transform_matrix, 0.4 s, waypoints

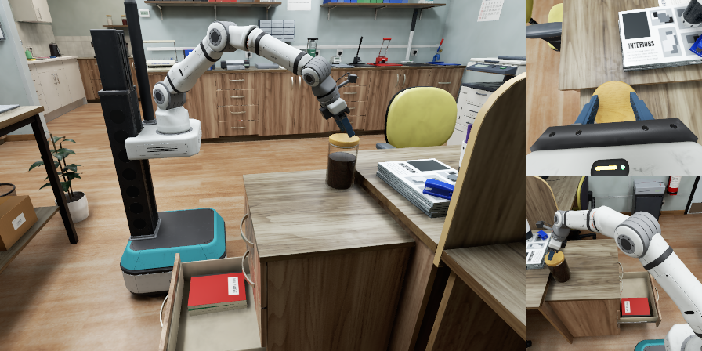R 688 -464 676, 53 1 -84, 1 -100 -1, 57. Camera 272 -1392 955, 13 90 -41, 99 -15 -1
matrix: 0.845 0.010 0.535 0.688 0.003 -1.000 0.013 -0.464 0.535 -0.009 -0.845 0.676; gripper: 0.057

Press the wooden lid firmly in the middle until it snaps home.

matrix: 0.845 0.011 0.535 0.688 0.004 -1.000 0.014 -0.464 0.535 -0.009 -0.845 0.675; gripper: 0.003
